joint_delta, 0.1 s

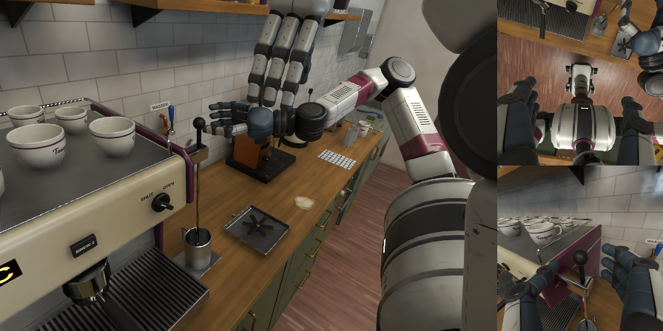R joints 141 43 53 126 24 45 17, 597 -100 510, 92 36 -14, 37 -93 0, 66, tips 0 -42 145, 23 41 147, 0 41 147, -23 41 146. L joints 163 -2 46 51 -12 -115 129, 387 42 676, 0 0 -100, 0 -100 0, 126, tips 0 76 145, 23 -74 147, 0 -74 147, -23 -74 147. Torso joints 342. Camera 276 436 774, 32 -79 -52, -90 -43 11

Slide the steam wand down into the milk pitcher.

R553534488549536507482501t500499500i500500500m500500500r500500500 L500500500501500500500500
